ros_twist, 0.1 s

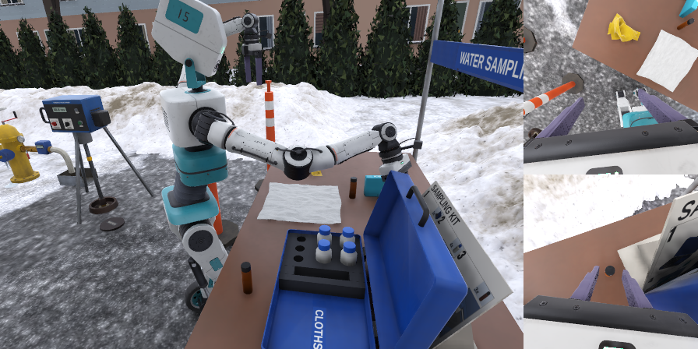R 590 -596 131, 18 -40 -90, -91 -41 0, 54. L 386 213 465, 0 0 -100, 0 -100 0, 128. Base. Camera -165 -1213 667, 34 85 -42, 92 -39 -5

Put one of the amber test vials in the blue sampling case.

right_twist: {linear: {x: 0.007, y: -0.007, z: -0.043}, angular: {x: 0.00, y: 0.00, z: 0.00}}
right_gripper: {position: 0.050}
left_twist: {linear: {x: 0.000, y: 0.000, z: 0.000}, angular: {x: 0.00, y: 0.00, z: 0.00}}
left_gripper: {position: 0.128}
cmd_vel: {linear: {x: 0.000, y: 0.000}, angular: {z: 0.00}}
